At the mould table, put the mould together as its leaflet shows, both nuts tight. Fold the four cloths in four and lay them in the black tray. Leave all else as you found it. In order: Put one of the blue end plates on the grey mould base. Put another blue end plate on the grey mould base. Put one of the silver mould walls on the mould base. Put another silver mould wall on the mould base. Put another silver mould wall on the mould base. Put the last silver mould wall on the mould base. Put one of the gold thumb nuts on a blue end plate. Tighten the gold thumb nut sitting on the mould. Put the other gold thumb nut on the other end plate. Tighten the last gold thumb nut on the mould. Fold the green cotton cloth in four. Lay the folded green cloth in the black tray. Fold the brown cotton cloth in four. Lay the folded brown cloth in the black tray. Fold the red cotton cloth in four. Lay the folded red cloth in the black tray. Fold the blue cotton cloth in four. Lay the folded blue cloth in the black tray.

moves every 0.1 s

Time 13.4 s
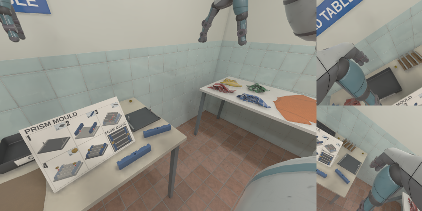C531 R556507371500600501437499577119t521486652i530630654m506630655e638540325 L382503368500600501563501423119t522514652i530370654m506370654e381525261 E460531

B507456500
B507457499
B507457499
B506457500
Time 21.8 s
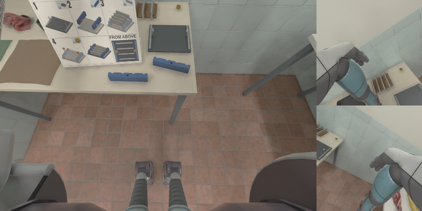C569 R639503312494600498508502600119t521486652i530630654m506630655e672532220 L500490419500600501499501400119t522514652i530370654m506370654e433511337 E500569

R505520505498503504500e499515500
R504522506498503504500e499514499
R504524507498503504500e499516499
R503525507498503504500e499518498
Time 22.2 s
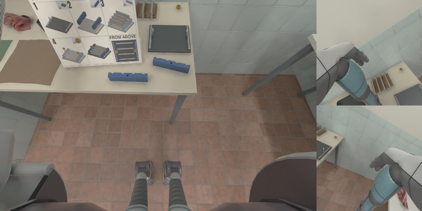C569 R640513315488599495512506599119t521486652i530630654m506630655e672539219 L500490419500600501499501400119t522514652i530370654m506370654e433511337 E500569

R501527508498503505500e499520498
R500528509498503505500e498521501
R498530510498503505500e498523501
R496530512498503505500e497522503
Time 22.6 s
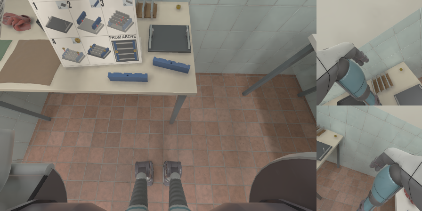C569 R640524318481598493515510598119t521486652i530630654m506630655e671546219 L500489418500600501499501400119t522514652i530370654m506370654e433511337 E500569

R494534512497503506500e496524506
R491532514497502506500e496524507
R488535515497501506500e495525509
R485535516497501506500e494527511
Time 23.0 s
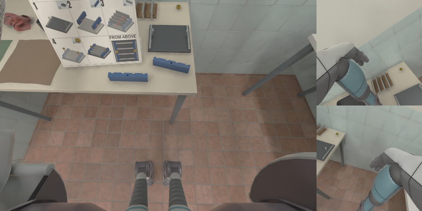C569 R635538324473596489516516597119t521486652i530630654m506630655e670556222 L500490419500600501499501400119t522514652i530370654m506370654e433512337 E500569

R482534517498501506500e493526512
R478535518498500506500e492526515
R474535519497499506500e492526517
R470534520497499506500e491525519
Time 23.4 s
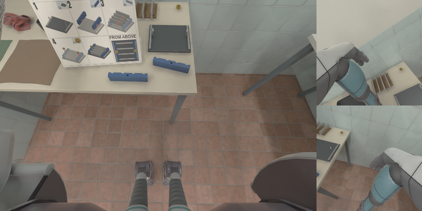C569 R626551331465592485514521597119t521486652i530630654m506630655e667566228 L500490419500600501499501400119t522514652i530370654m506370654e433511337 E500569

R467533521497499505500e490525521
R463532521497499505500e488526524
R459531521497499506500e486527527
R455530521497499506500e484526529
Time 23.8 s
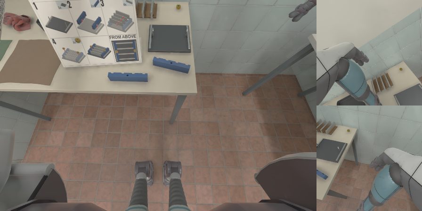C569 R610564340459589480511527596119t521486652i530630654m506630655e663575238 L500490419500600501499501400119t522514652i530370654m506370654e433511337 E500569

R452529521496499505500e483524531
R448528521496499504500e481522534
R444526521496499504500e480521536
R439524520496499504500
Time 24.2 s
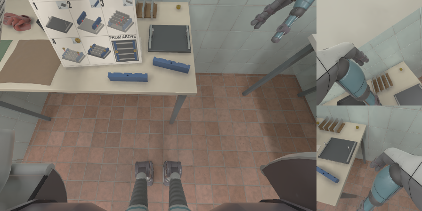C569 R588575348454585473507534594119t521486652i530630654m506630655e655584251 L500490419500600501499501400119t522514652i530370654m506370654e433511337 E500569

R436521518496499503500
R433518517497500502500e475513540
R431516514497500501500e474509541
R430513512497499501500e473506541
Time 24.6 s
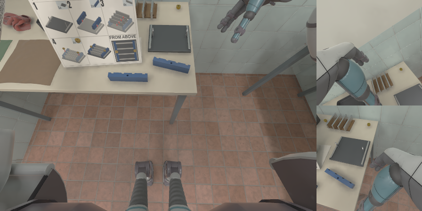C569 R561582354453582468506539592119t521486652i530630654m506630655e645589268 L500490419500600501499501400119t522514652i530370654m506370654e433511337 E500569

R429512509498499500500e471504542
R429509507499499499500e471500542
R429508503499498498500e470497542
R430506500500498498500e470494542
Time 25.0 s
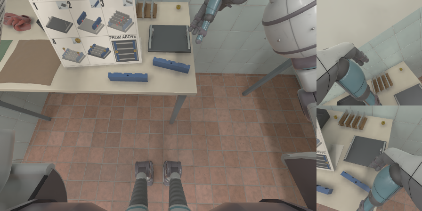C569 R532585357456582464504542591119t521486652i530630654m506630655e633590286 L500490419500600501499501400119t522514652i530370654m506370654e433511337 E500569

R432505496501498497500e470491540
R435505493502498496500e470488539
R438504492503498495500e469484537
R442506490503498495500e469483535
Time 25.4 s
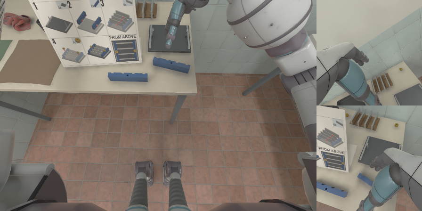C569 R506588354463586465504539592119t521486652i530630654m506630655e621585302 L500490419500600501499501400119t522514652i530370654m506370654e433511337 E500569

R445505488503498495500e470480533
R450506486504498495500e471479531
R454506486505498494500e471477530
R458508485505498494500e471476527
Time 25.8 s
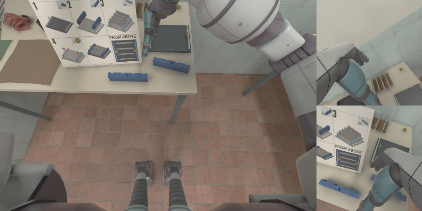C569 R487590349471591469504534594119t521486652i530630654m506630655e608576315 L500490419500600501499501400119t522514652i530370654m506370654e433511337 E500569

R462508485505499494500e472475525
R466508486506499494500e473474523
R470509486506498494500e474475521
R474509487507498494500e475474519
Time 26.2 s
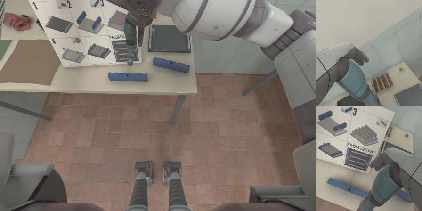C569 R473594343480595475505526596119t521486652i530630654m506630655e597566325 L500490419500600501499501400119t522514652i530370654m506370654e433511337 E500569

R478510488506499494500e476474516
R481510489506499495500e477475514
R484509491506499495500e479475513
R487510492506499495500e480477511
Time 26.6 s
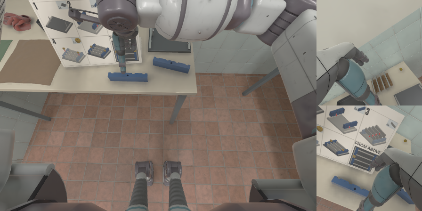C569 R466598339488598484505517598119t521486652i530630654m506630655e588556331 L500490419500600501499501400119t522514652i530370654m506370654e433511337 E500569

R490509493506499495500e481478510
R492509494506499496500e483479508
R493509495506499496500e484481507
R495506497505500496500e485481506
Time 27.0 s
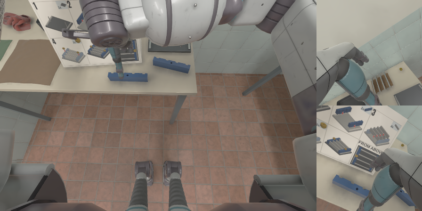C569 R463602338494600492505508600119t521486652i530630654m506630655e581547335 L500490419500600501499501400119t522514652i530370654m506370654e433511337 E500569

R496506497504500497500e487482505
R498507497504500497500e489486504
R498505499504499497500e490488503
R499504499503499498500e491490502
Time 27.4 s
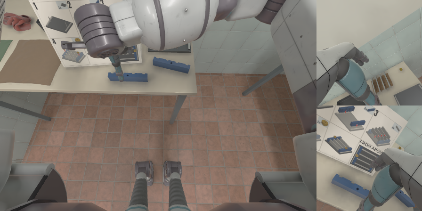C569 R462605337498600497504503600119t521486652i530630654m506630655e576541337 L500490419500600501499501400119t522514652i530370654m506370654e433511337 E500569

R499503499502500498500e494491502
R500503499502500499500e495493501
R500501500502500499500
R500502500
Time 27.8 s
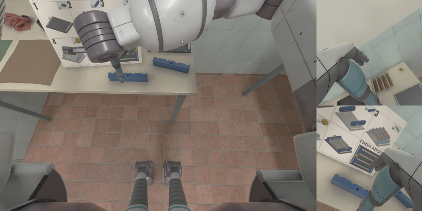C569 R463606337500600500505500600119t521486652i530630654m506630655e574539337 L500490419500600501499501400119t522514652i530370654m506370654e433511337 E500569

hold
hold
R500501500
R500506500t500503501i500497501m500496500
R500512500t500507501i500493501m500493500
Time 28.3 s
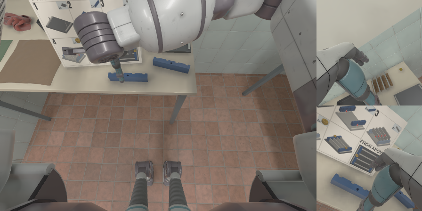C569 R462607337500600500504500600119t521487652i530629654m506630654e573539337 L500490419500600501499501400119t522514652i530370654m506370654e433511337 E500569

R500519500t500510501i500490501m500490500
R499523501t500511500i500490500m500489500e499511500
R499527502t500510500i500490500m500489500e498511500
R499528502500499500500t500511500i500490500m500489500
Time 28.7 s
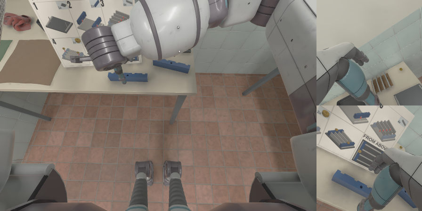C569 R462615337500600500504500600096t522500653i530616655m506616654e572543337 L500490419500600501499501400119t522514652i530370654m506370654e433511337 E500569

R500527502t500511500i500489500m500489500
R500525501t500511500i500490500m500489500
R500522501t500511500i500490500m500489500
R500519501t500511500i500489500m500489500e499509499
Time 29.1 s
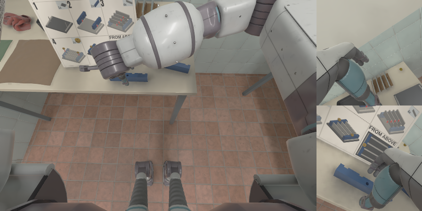C569 R462625338500600500504500600069t522513653i530603655m506603654e572550336 L500490419500600501499501400119t522514652i530370654m506370654e433511337 E500569

R500514501t500510500i500490500m500495500e499505499
R500511501t500502500i500496500m500495500e499504499
R499506500t500502500i500497500m500496500
Rt500499500i500498500m500499500
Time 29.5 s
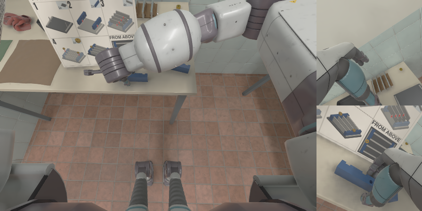C569 R462630338500600500504500600054t522520653i530594655m506595655e572552336 L500490419500600501499501400119t522514652i530370654m506370654e433511337 E500569

Rt500506499i500494499m500499499
Rt500502500i500500499m500499500
Rt500503500i500499500m500498500
Ri500498500m500497500
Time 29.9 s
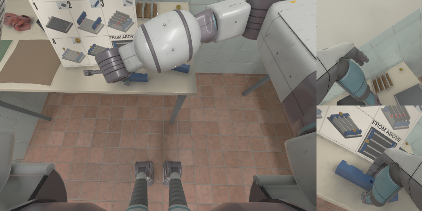C569 R462630338500600500504500600048t522524653i530592654m506593654e572552336 L500490419500600501499501400119t522514652i530370654m506370654e433511337 E500569

Rt500504500m500495500
Rt500504500i500495500
Rt500504500i500496500m500496500
Rt500504500i500496500m500495500
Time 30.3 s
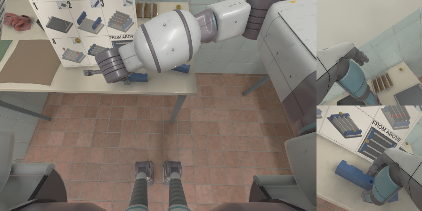C569 R462630338500600500504500600039t522528653i530586654m506588654e572552336 L500490419500600501499501400119t522514652i530370654m506370654e433511337 E500569

Rt500504500i500496500
Rt500504500i500496500m500496500
Rt500504500i500496500m500496500
Rt499504500i500496500m500496500
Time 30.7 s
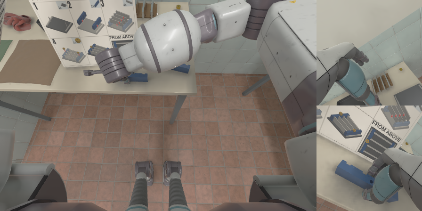C569 R462630338500600500504500600030t522532653i530582654m506582654e572552336 L500490419500600501499501400119t522514652i530370654m506370654e433511337 E500569

Rt499504500i500501500m500496500
Rt500504500i500501500m500501500
Rt500504500m500501500
Rt500504500
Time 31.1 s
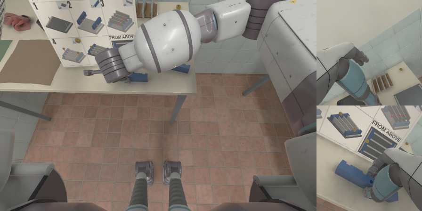C569 R462630338500600500504500600025t521537653i530582655m506583655e572552336 L500490419500600501499501400119t522514652i530370654m506370654e433511337 E500569

Rt500504500
Rt500504500
Rt500503499i500498499m500498499
Rt501512496i500491498m500495498
Rt502522492i500485496m500492497
Rt503525491i500484495m500491497
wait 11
R500490500
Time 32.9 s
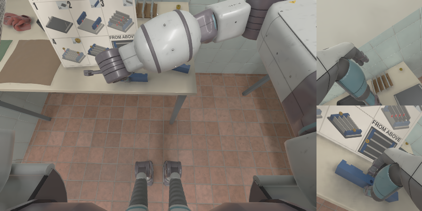C569 R462630338500600500504500600019t522541653i530580654m506581654e572552336 L500490419500600501499501400119t522514652i530370654m506370654e433511337 E500569

R501480501
R502469502e506481502
R506459503500499500500e511475502
R513460505500494500500e522474499
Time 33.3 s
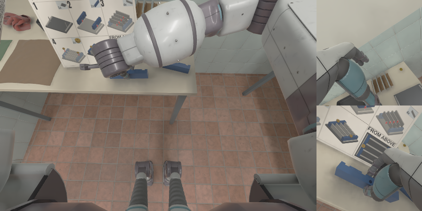C569 R463621339500600500503500600020t522541653i530580654m506581654e574546336 L500490419500600501499501400119t522514652i530370654m506370654e433511337 E500569

R520468508500489500500e535476495
R528478513500486501500e546478489
R532483515500484501500e552479485
R534485516500483501500e555482481
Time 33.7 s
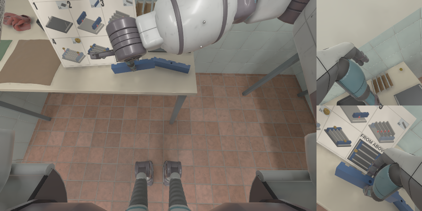C569 R473613343500600500485500599019t522541653i530580654m506581654e590538333 L500490419500600501499501400119t522514652i530370654m506370654e433511337 E500569

R534486515500483501500e553482479
R534485515500484501500e554483476
R534486515500484501500e550485474
R534485516500484501500e549485472
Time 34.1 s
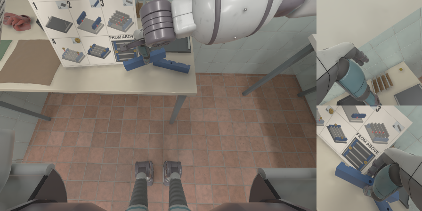C569 R486609350500600500463500593019t522541653i530580654m506581654e611532324 L500490419500600501499501400119t522514652i530370654m506370654e433511337 E500569

R534486516500483501500e543484472
R534486517500483501500e541485471
R534486517500484501500e535486472
R532487520499484501500e529486475
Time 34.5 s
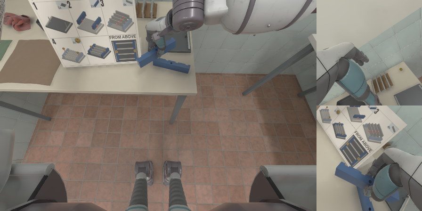C569 R499605356500600501443500582019t522541653i530580654m506581654e627527313 L500490419500600501499501400119t522514652i530370654m506370654e433511337 E500569

R530490523499484501500e523487479
R527492528500483501500e516489484
R525494531500483500500e511491489
R524494533500484500500e507494493
